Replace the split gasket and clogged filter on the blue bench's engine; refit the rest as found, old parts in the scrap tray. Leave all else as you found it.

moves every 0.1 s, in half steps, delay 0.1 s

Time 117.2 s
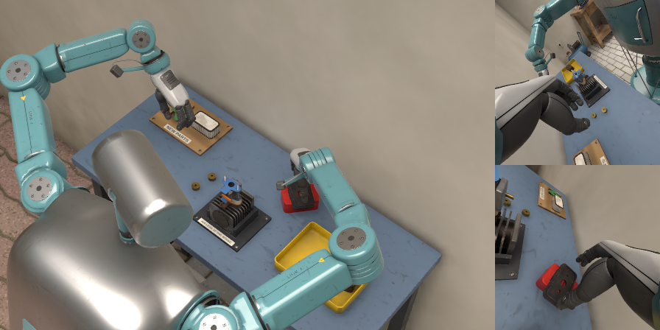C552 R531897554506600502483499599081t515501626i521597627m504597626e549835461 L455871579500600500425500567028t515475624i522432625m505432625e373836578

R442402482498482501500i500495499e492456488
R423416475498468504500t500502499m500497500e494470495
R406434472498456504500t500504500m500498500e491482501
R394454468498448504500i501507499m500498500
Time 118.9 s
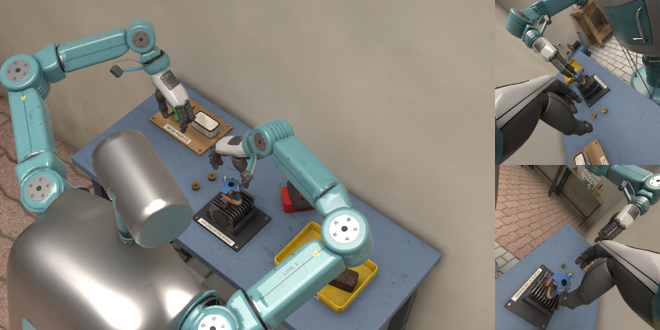C552 R489875541500600500425500566072t515503625i521590625m504590625e544828466 L455871579500600500425500567048t514494626i518409628m505452604e373836578

hold
Li499494498m500501489
Lm500501494
hold
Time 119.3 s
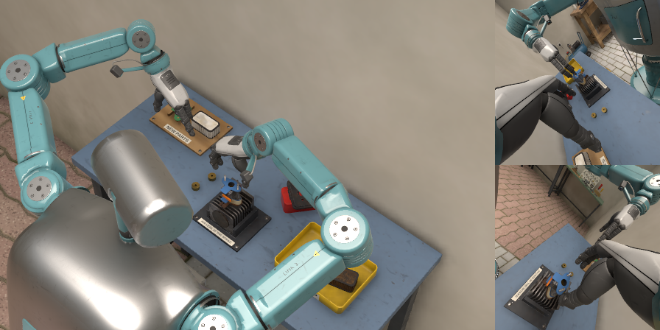C552 R489875542500600500425500566072t515503624i521590625m504590625e544828466 L455871579500600500425500567071t515512623i516395624m506456577e373836578

R500508500500498500500
R500520500500496500500
R500534500500496500500
R500544500
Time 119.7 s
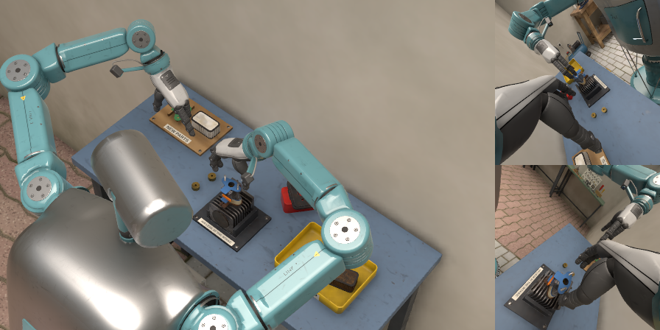C552 R489878542500600500424500565072t515503624i521590625m504590625e545831466 L455871579500600500425500567072t516512623i516394624m506456574e373836578

R500552500
R500556500
R500554500t500501500e504522502
R500550500t500504500i500498500m500498500e502520503
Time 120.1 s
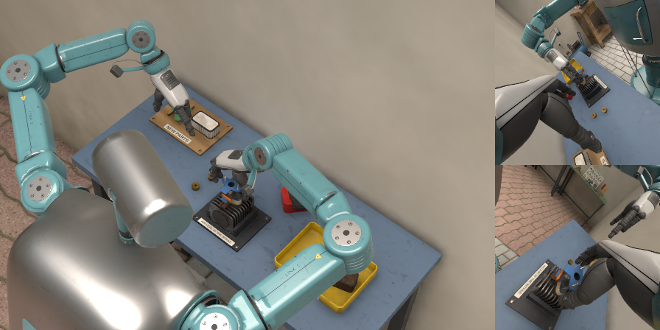C552 R489890542500600500424500565072t515503625i521590625m504590625e546836467 L455871579500600500425500567072t516512623i516394624m506456574e373836578

R500538500t500502500e503516501
Ri500499500m500499500e499506503
R500504500t500505500i500496500m500497500
Rt500501500i500499500m500499500
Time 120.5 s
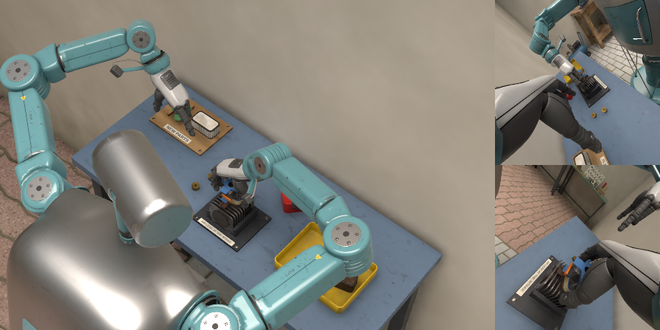C552 R489895542500600500424500565067t515506625i521588625m504588625e546838468 L455871579500600500425500567072t516512623i516394624m506456574e373836578

Rt500505500i500497500m500498500
Rt500501500m500498500
Rt500504500i500495500m500495500
Rt500504500m500495500
Ri500495500m500495500
Rt500504500i500495500m500495500
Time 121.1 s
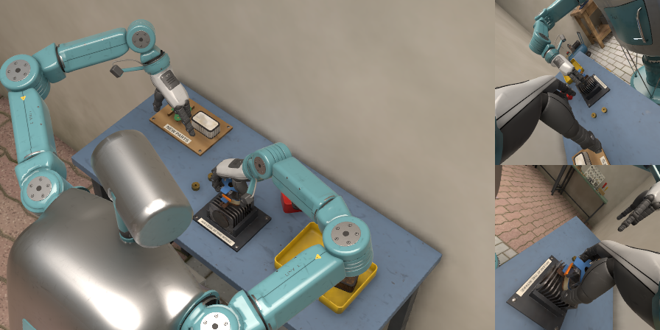C552 R489895542500600500424500565056t515512625i521582625m504582625e546838468 L455871579500600500425500567072t516512623i516394624m506456574e373836578

Rt500504500i500495500m500495500
Rt500499500i500499500m500495500
Rt500502500i500499500m500499500
Rt500507499i500496499
Rt500512499i500494499m500499499
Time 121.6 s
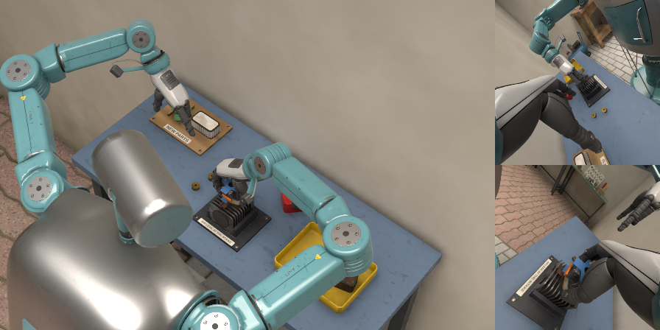C552 R489895542500600500424500565050t515514624i521579625m504579625e546838468 L455871579500600500425500567072t516512623i516394624m506456574e373836578

Rt500511499m500498499
Rt500511499i500493500m500495499
Rt501510499
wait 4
R500488500
R500472500
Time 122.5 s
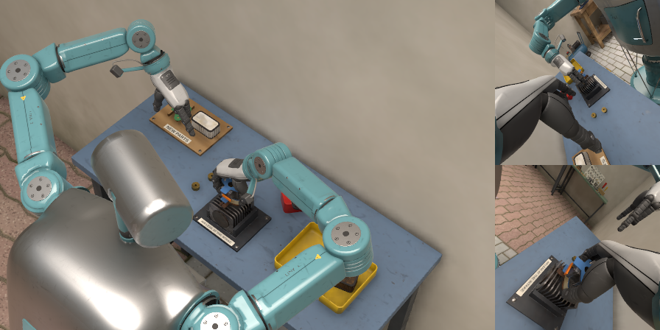C552 R489895542500600500424500565049t515514624i521578626m504578625e546838468 L455871579500600500425500567072t516512623i516394624m506456574e373836578

R500456500
R500446500
R500440500
R500440500e493470497
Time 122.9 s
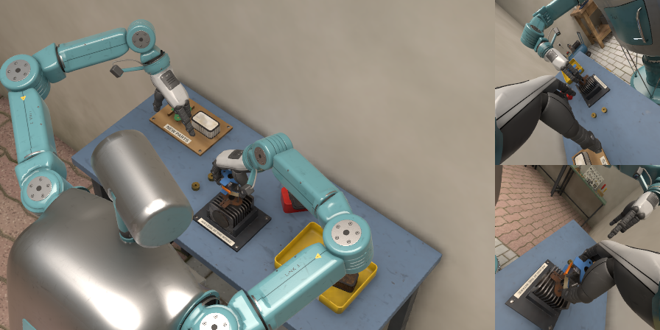C552 R489883542500600500424500565049t515514624i521578626m504578625e546834467 L455871579500600500425500567072t516512623i516394624m506456574e373836578

R500440500e493472497
R502442499e496474493 L502500499t500492502i500508502
R520456494e502484489 L510496486t500487502i500514502
R543470488e511492478 L521494471t500485500i500516497
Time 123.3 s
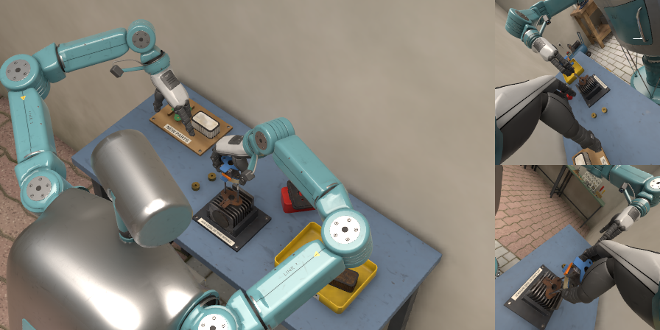C552 R490872541500600500424500565049t515514624i521578626m504578625e545828465 L455871578500600500425500567062t516506624i516402625m506456574e373836578

R569482477e525506462 L537492448t500488497i500512494
R589488471e531514453 L553496428t499491492i499511487
R601496468e532518447 L563500414t500489484i501511485
R606498467e527516448 L566506409t500490485i501511488
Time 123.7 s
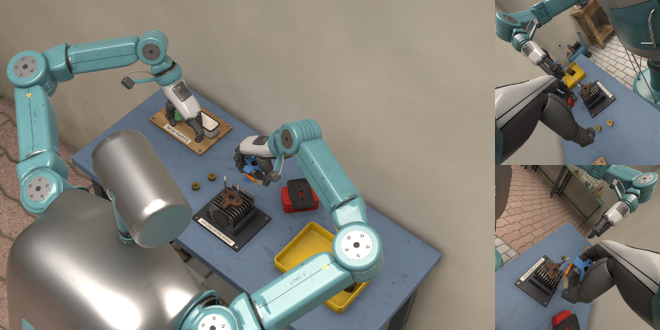C552 R505869536500600500424500565049t515514624i521578626m504578625e549830458 L464870566500600501425499567040t515492620i515418616m506456574e377834578

R605500465e524518450 L567510406t501489489i502510494
R605500465e520520455 L565516407t501489495i501509499
R603504466e516518463 L561526415t501490498i500505500
R603502466e512514468 L553532425t500497499i500503500
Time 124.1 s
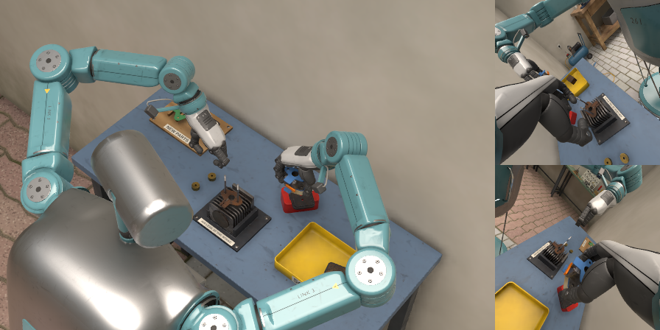C552 R530869528500600500424500565049t515514624i521578626m504578625e555835445 L479873545499600501425499567018t517477606i517431608m506456574e394829579

R603504466e509512474 L536534449
R603504466e507508481 L518532473t500501500
R603506466e505508489 L506520491t500498500i500501500
R603504466e502506496 L501506497t500501500
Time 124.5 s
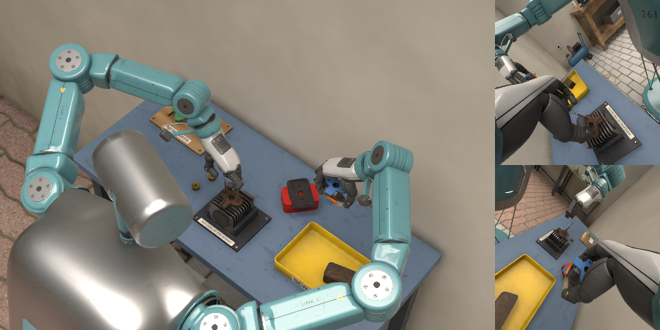C552 R552870521500600500424500564049t515514624i521578626m504578625e557837441 L484879537500600500425500567017t517476606i517432607m506456574e401829579

R600506466e501506504 Lt500498500i500504499m500500499
R594506470e497502514 Lt500501500i500501500m500501500
R574504477e496500519 Lt500497500i500502499m500500499
R549502484e496498519 Lt501498500i500498500m500500501
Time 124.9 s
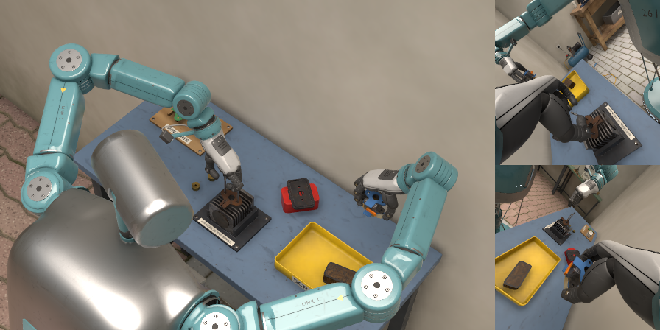C552 R572872514500600500424499565049t515514624i521578626m504578625e557838443 L484879537500600500425500567015t517475606i517434607m506457574e401829579

R526502492 L500500500
hold
Li500500501
hold
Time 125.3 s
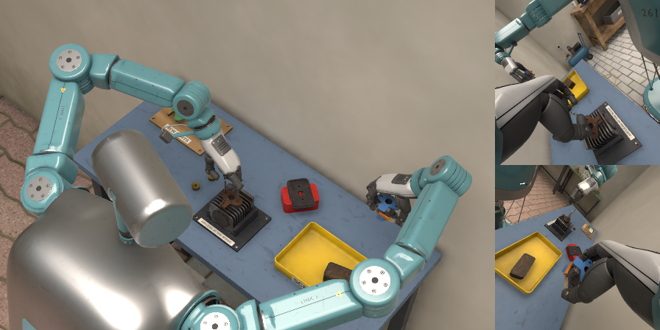C552 R575872513500600500424500564049t515514624i521578626m504578625e556838444 L484879537500600500425500567014t517473606i517432607m506457575e401829579

hold
hold
L500514500
L500528500
L500540500
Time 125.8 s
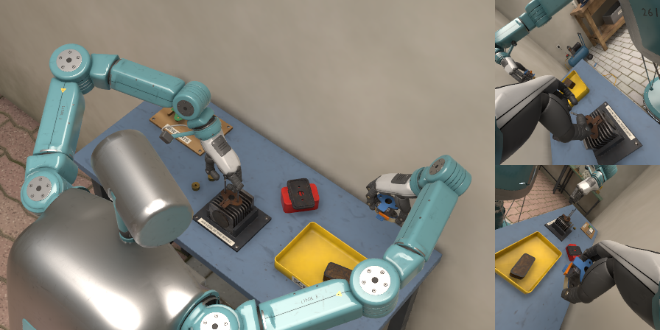C552 R575872513500600500424500565049t515514624i521578626m504578625e556838444 L484881537500600500425500567014t518473606i517433608m506457575e401830579

L500544500
L500546500
L500544500
L500544500
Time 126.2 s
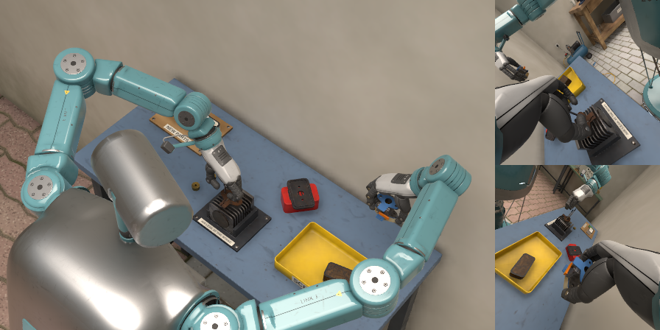C552 R575872513500600500424500565049t515514624i521578626m504578625e556838444 L484889537500600500425500567014t518473606i517433608m506457575e402834580

L500542500
Ri499493499m501497500 L500538500e506510501
L500532500
L500518500
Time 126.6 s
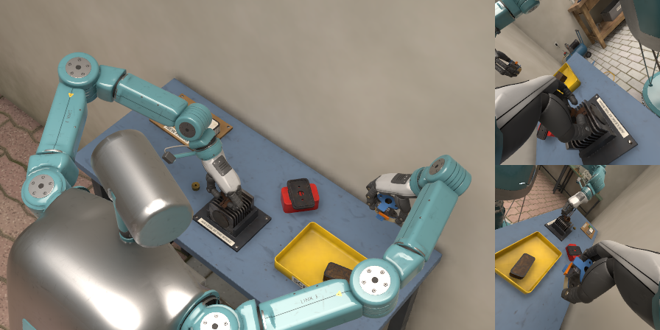C552 R575872513500600500424500565049t515514624i521578626m504578625e556838444 L485898537500600500425500567014t518473606i517433608m506457575e403837580

hold
hold
L500500500t500498501i500503500
Lt500495501i500505500
Li500505500
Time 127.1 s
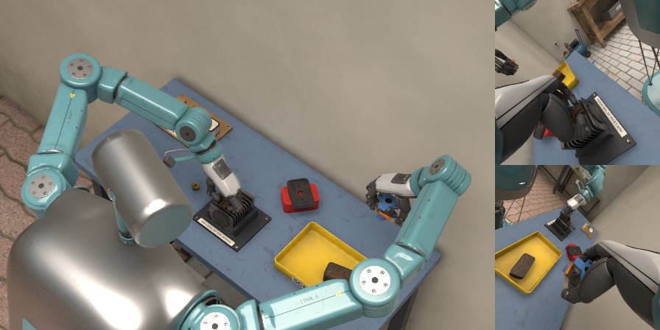C552 R575872513500600500424500565049t515514624i521578626m504579626e556838444 L485901537500600500425500567012t518473606i517434608m506457575e403838581

Li501505500
Li501505500
Lt500498500i501505500
Lt500498499i500501499
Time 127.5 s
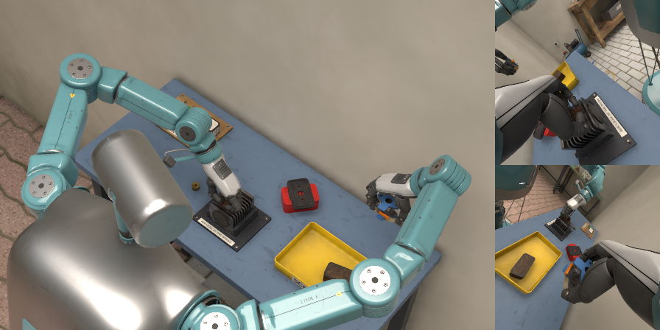C552 R575872513500600500424500565049t515514624i521578626m504579626e556838444 L485901537500600500425500567006t518469607i518439608m506457575e403838581

Lt500500499i500502499m500500499
Lt501497498i501505498m500500497
hold
Lm500500497
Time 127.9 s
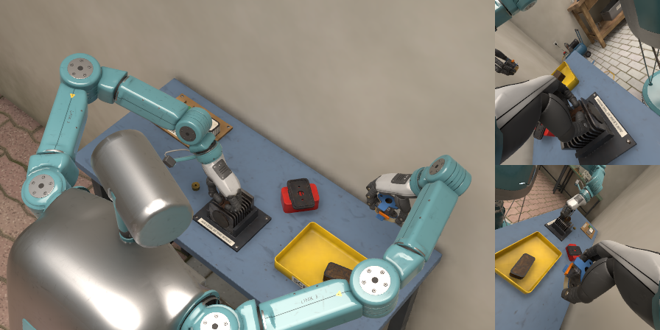C552 R575872513500600500424500565049t515514624i521578626m504579626e556838444 L485901537500600500425500567005t518468607i518441608m506456573e403838581

Lt500497498m500500497
Lm500500497
Lm500500497
hold
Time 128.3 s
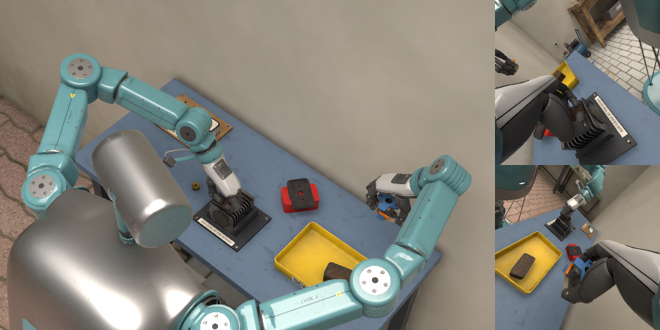C552 R575872513500600500424500565049t515514624i521578626m504579626e556838444 L485901537500600500425500567004t518468607i519441609m506456569e403838581

Lm500500497
L497492499
L497484499
L499480498i500505497m500499498
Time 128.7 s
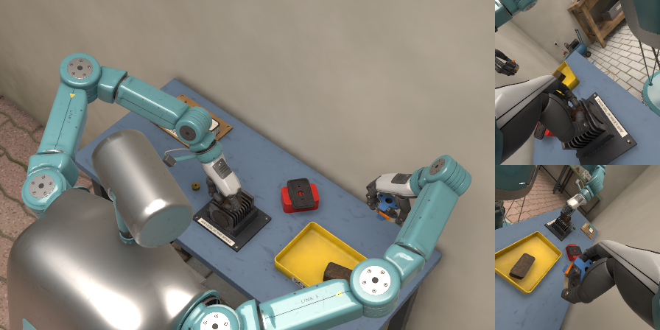C552 R575872513500600500424500565049t515514624i521578626m504579626e556838444 L485900537500600500425500567004t518468607i519440609m506456566e403838581

L500478500
L500478500
L500478500
L500478500
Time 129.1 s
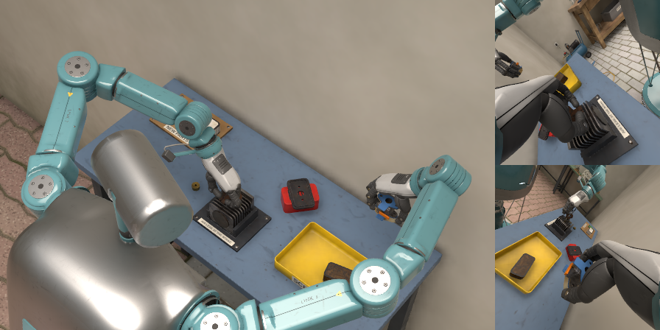C552 R575872513500600500424500565049t515514624i521578626m504579626e556838444 L485895537500600500425500567005t518467606i518440609m506455565e402836580

L500480500
L500480500
L500478500
L498478501
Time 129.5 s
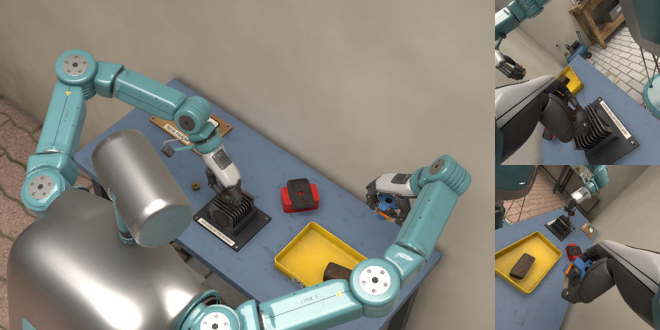C552 R575872513500600500424500565049t515514624i521578626m504579626e556838444 L485890537500600500425500567005t518467606i518440609m506455565e402834580

L498480501
L500480500
L500478500
L500478500e499482496
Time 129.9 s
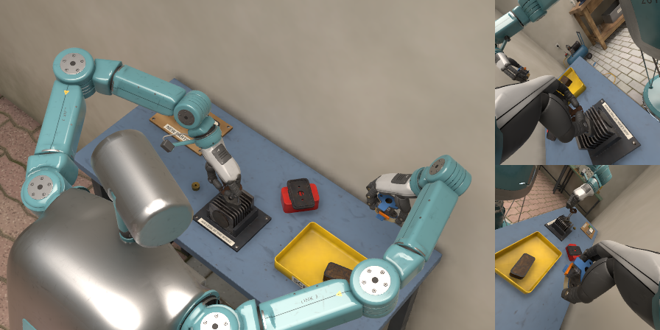C552 R575872513500600500424500565049t515514624i521578626m504579626e556838444 L485886537500600500425500567005t518467606i518440609m506455565e401833580

L500480500e498486497
Rt502510499i499493499m500496499 L500480500e496488498
L500480500e501490497
L500480500
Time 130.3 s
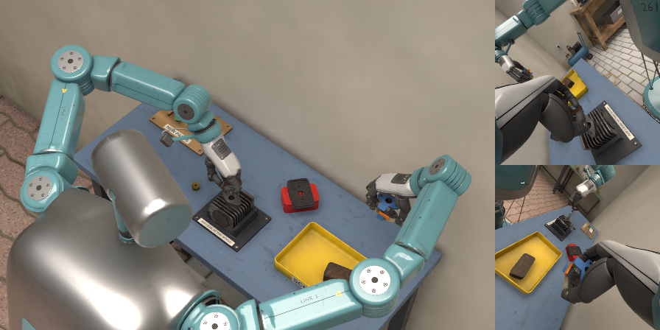C552 R575872513500600500424500565049t516514624i521578626m504578626e556838444 L484881537500600500425500567005t518467606i518440609m506455565e401830579

R500498500 L502478499500498500500
L516476492500490500500
L535478481500480500500
L566486465500464500500
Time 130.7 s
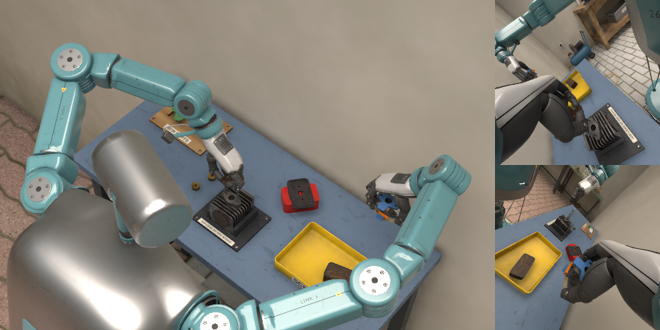C552 R575872513500600500424500565049t517514625i520578626m504578625e556838444 L487877536500600500422500563005t518467606i518440609m506455564e402828578

Rt499511499 L591496453500448500500e583436456
L607510444500440500500e603426435
L612522441500438500500e614432415
L610536442501438497500e618448400
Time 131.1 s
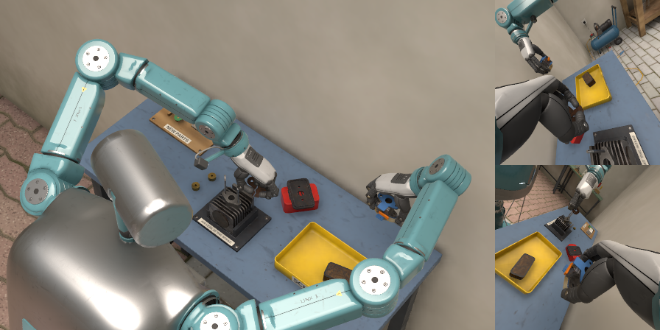C552 R575872513500600500424500565049t516514625i520578626m504578625e556838444 L506877526499600500405499530005t518467606i518440609m506455564e418816569

L609548443501438497500e620474392
L602560448501442497500e616518407
L593574452501448497500e609570433
L575590461501458497500t499499499e590602461
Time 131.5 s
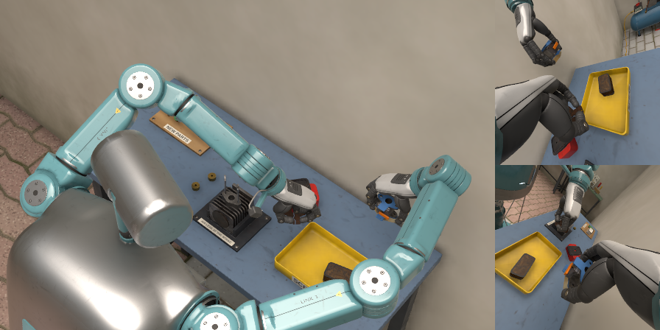C552 R575872513500600500424500565049t516514625i520578626m504578625e556838444 L530890513499600500401499483005t518467606i518440609m506455564e449816546

L556596472501468497500e570612472
L532582483501480497500e543598488
L513560494e522572500
L502532499
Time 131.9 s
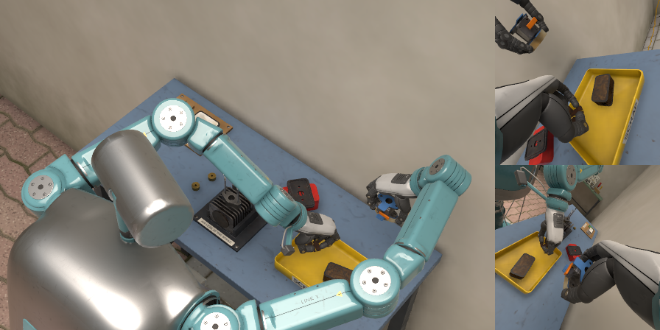C552 R575872513500600500424500565049t516514625i520578626m504578625e556838444 L538907509500600500405500468005t517468607i518441608m506455564e459836543

L500512500
hold
hold
L498522501e504522502
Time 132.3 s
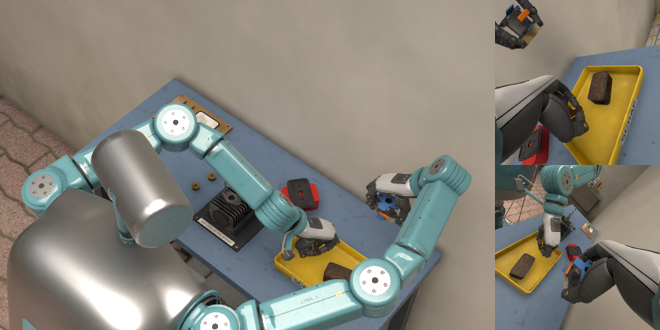C552 R575872513500600500424500565049t516514625i520578626m504578625e556838444 L539909509500600500405500468005t517468607i518441608m506455564e459837543

L499542503500502500500e504546507
L501552502e503560508
L500552500e502562506
L498542501e501550504
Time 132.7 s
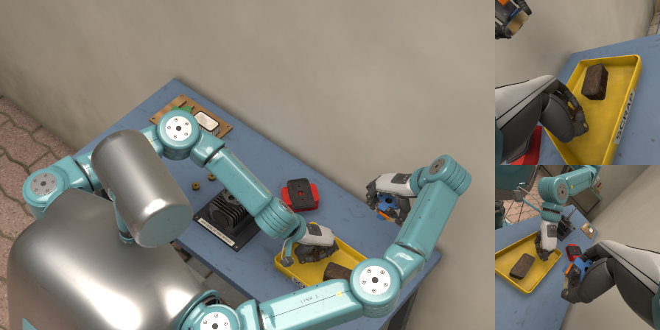C552 R575872513500600500424500565049t516514625i520578626m504578625e556838444 L538919509500600500405500469005t517468607i518441608m506455564e459848544

L500526500e499532503
L500510500e500516500
hold
hold
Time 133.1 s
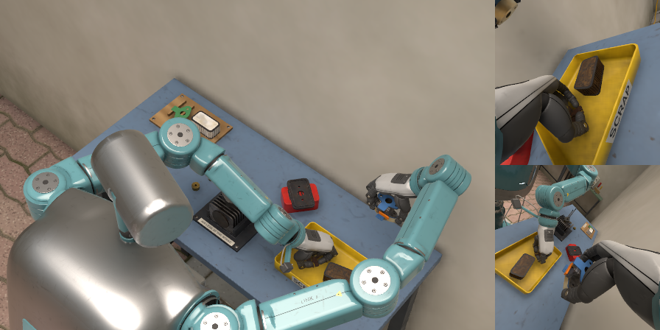C552 R575872513500600500424500565049t516514625i520578626m504578625e556838444 L539922509500600500405500469005t517468607i518441608m506455564e459852545

hold
Lt500499500i501503499
Lt500499500i500501500
Lt500501500i500499500
Lt500502500i500498500
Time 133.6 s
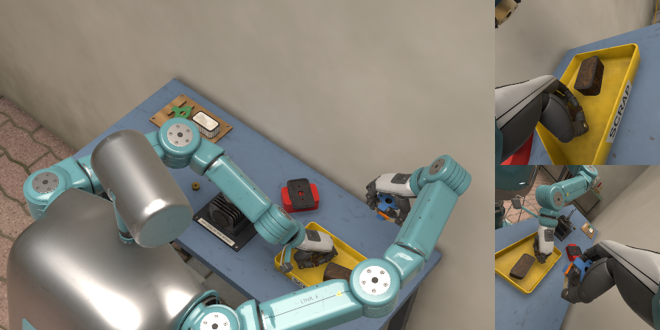C552 R575872513500600500424500565049t516514625i520578626m504578625e556838444 L539922509500600500405500469005t517468607i518441608m506455564e459852545

Lt500503501i500497500
Lt500504501i499496500
Lt500506500i499492500m500501504
L500502500t500506501i499493500m500500506
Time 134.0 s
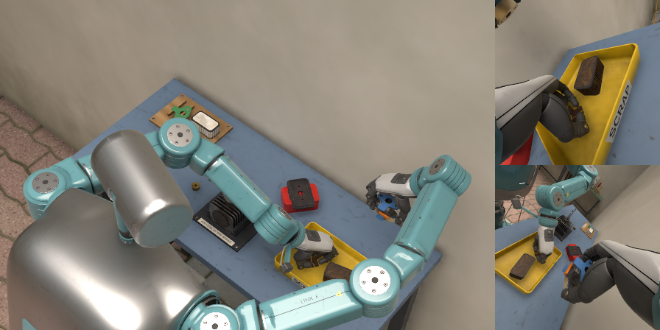C552 R575872513500600500424500565049t516514625i520578626m504578625e556838444 L538922509500600500405500469009t517471607i518437608m506455565e459852545

Rt499510499m501497499 Lt500505500i499494500m500501507
Lm500500506
L500492500t499505499i499496500
L500474500e496502508
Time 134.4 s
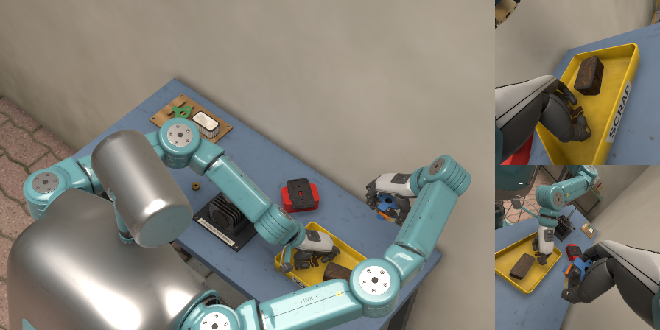C552 R575872513500600500424500565050t515514624i521578626m505579625e556838444 L538922509500600500405500469017t517476607i517431607m506456573e459852545

L500456500t500500499i500499500m500500501e492508513
L500446500t500497500i500502500e494512509
L494434509500498500500t500496500i500504500e488510518
L481424522501496502500t500500501i500501500e480498528
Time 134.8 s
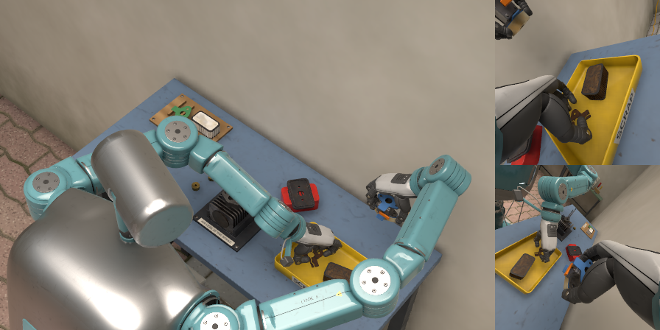C552 R575872513500600500424500565050t514514624i521578626m505579625e556838444 L539914509500600500405500469020t517477606i517429608m506456574e458854547

L466422550501494502500t500498500i500503499m500500498
L449430571500490500500t500499500i500501500m500500501
L436444587500488500500i500503499m500500499
Rt501511499 L430456596500486500500t500499500i500500501m500500501
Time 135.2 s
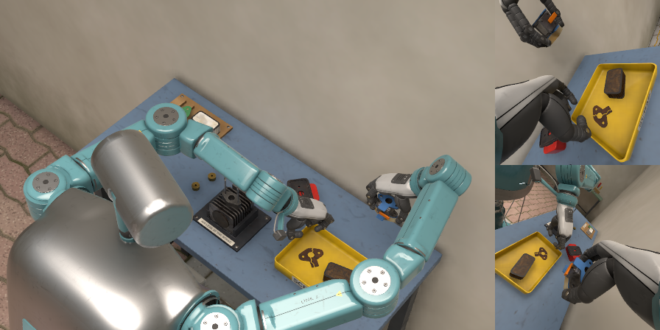C552 R575872513500600500424500565050t514514624i521578626m505579625e556838444 L530897521500600500407500463015t517475606i517432607m506456574e447849560

L426466598499486503500i500501500e420478567
L425472599499486503500i500499500e415480560
L426478601501486502500e411488553
L426482601500486500500e408494546
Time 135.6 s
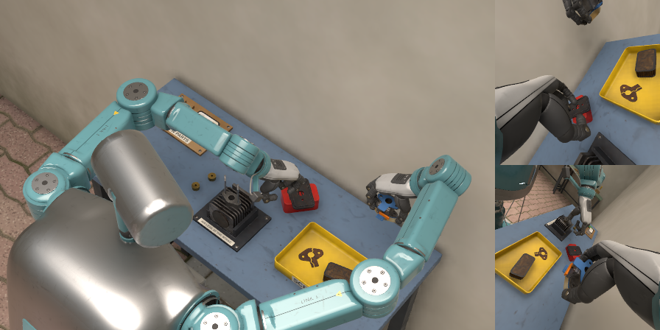C552 R575872513500600500424500565050t515514624i521578626m505579625e556838444 L516890539500600500411500455014t517474606i517433607m506456574e434846571

L426486601498486501500e408498538
L426490601499486503500e403496532
L424492602501486502500
L424492602501484502500
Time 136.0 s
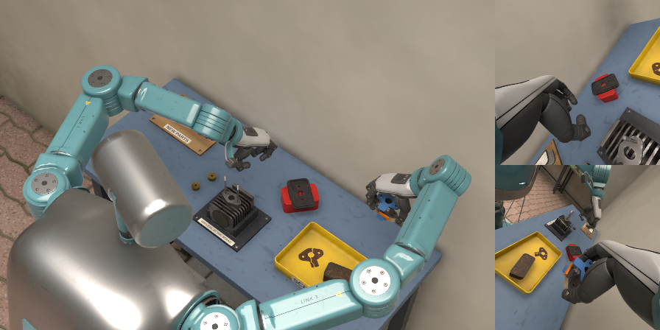C552 R575872513500600500424500565050t515514624i521578626m505579625e556838444 L499887564499600500416499445015t517474606i517432607m506456574e408846581

L424498602501484502500
Rt502510499 L426500601500486500500
L426502601500486500500e415502500
L424504602500486500500
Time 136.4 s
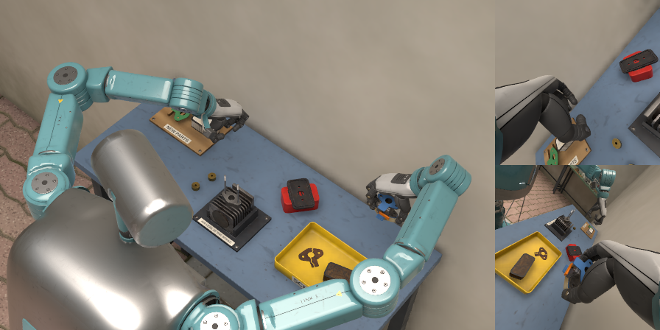C552 R575872513500600500424500565050t515514625i521578626m505579625e556838444 L483886585500600500423500437015t517474606i517432607m506456574e389847582

L424508602501486502500
L426512601501486502500
L426516601501484502500
L426520601500484500500
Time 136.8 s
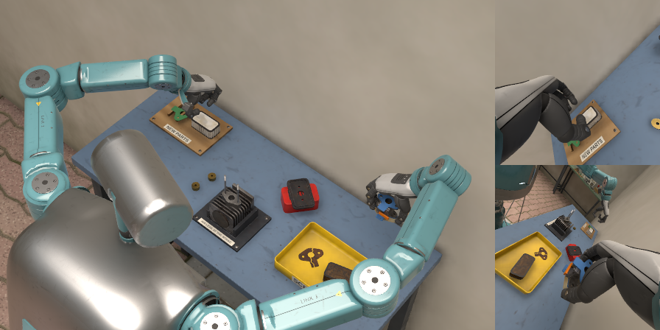C552 R575872513500600500424500565050t516514625i520578626m505578625e556838444 L467888607499600500430499429015t517474606i517432607m506456574e376849580

L430528596500486500500e462506490
L434536588500488500500e473506492
L448540569501490502500e481510493
L467542544503494501500
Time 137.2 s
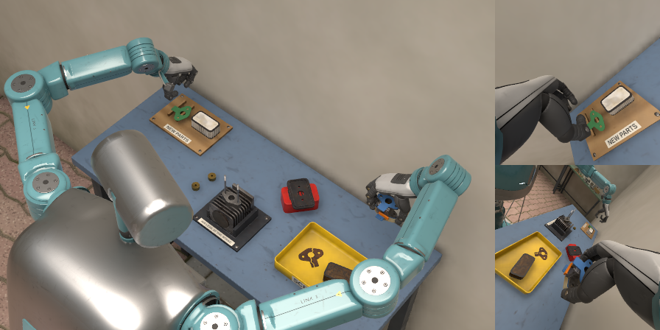C552 R575872513500600500424500565050t516514625i520578626m505578625e556838444 L452894627499600499437499422015t517474606i517432607m506456574e370851578

L485532520
L495516506500498500500
hold
hold
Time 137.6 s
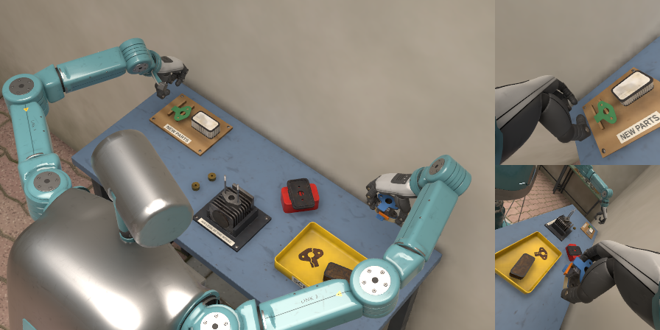C552 R575872513500600500424500565050t516514625i520578626m505578625e556838444 L449900631499600500439499421015t517474606i517432607m506456574e370852578

L500520500
L500540500499500498500
L500554500
Rt500511499 L500554500
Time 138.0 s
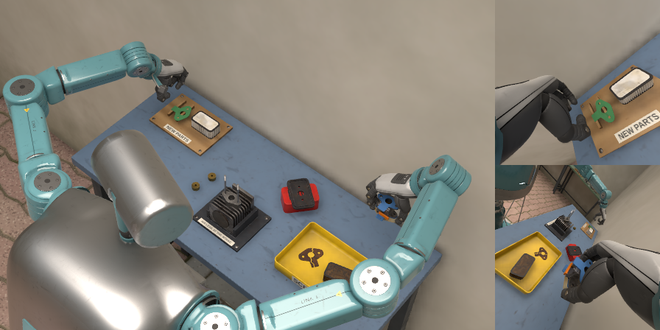C552 R575872513500600500424500565050t516514625i520578626m505578625e556838444 L449905631499600499439499421015t517474606i517432607m506456574e370855578

L500550500
L500542500
L500536500
L500530500
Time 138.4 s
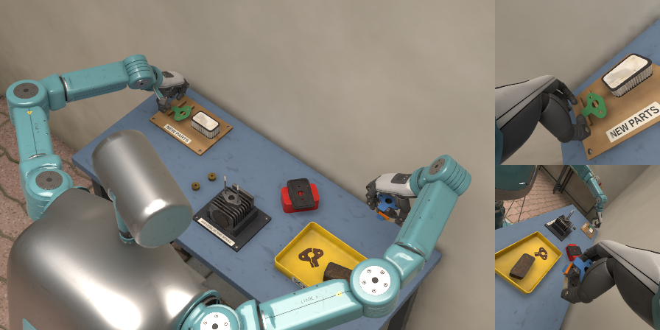C552 R575872513500600500424500565050t516514625i521578626m505578625e556838444 L449914631499600499439499421015t517474606i517432607m506456574e370857578

L500518500
L500506500
L500502500i500500501
Lt501498500i500502501
Lt501495500i500504501
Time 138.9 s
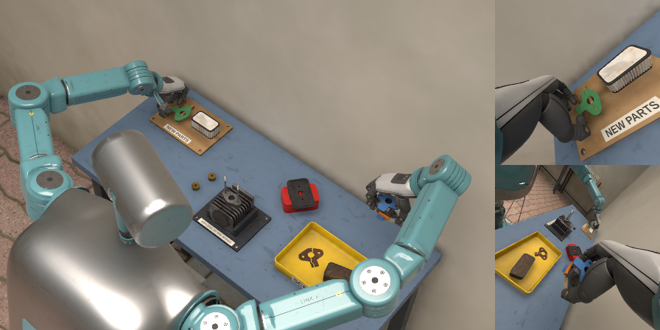C552 R575872513500600500424500565050t516514625i521578626m505578625e556838444 L449918631500600499439499421014t517474606i517433607m506456574e371859578

Li500504501
Li500504500
Lt500498500i500505500
hold
